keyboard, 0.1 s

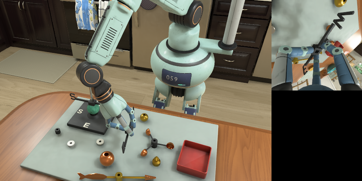R -30 619 618, 47 88 -8, 86 -48 -15, 24, tips 0 -18 133, 19 9 151, -19 9 151. Base. Camera 720, 0 59 81, 100 1 0

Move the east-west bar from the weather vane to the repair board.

> f20 x15
